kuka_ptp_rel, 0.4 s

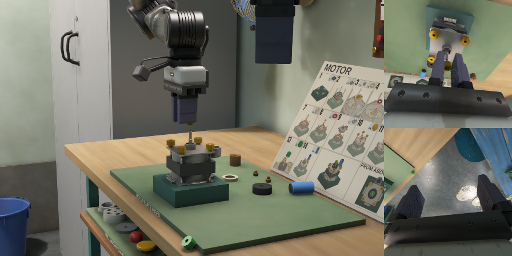R joints 52 61 -60 122 73 -95 55, 420 -299 361, 0 0 -100, 0 -100 0, 94. L joints 21 48 -69 130 36 -90 -77, 260 189 183, 0 0 -100, -51 86 0, 15. Torso joints 590. Base. Camera 400 -1014 418, -10 97 -21, 99 10 0

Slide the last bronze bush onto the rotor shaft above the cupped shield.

R: PTP_REL {A1 0.00, A2 -0.07, A3 -0.02, A4 -0.01, A5 -0.02, A6 0.01, A7 0.05}
L: PTP_REL {A1 -0.15, A2 0.15, A3 -0.11, A4 -0.51, A5 -0.19, A6 0.62, A7 -0.28}
L: GRIP(12.1)
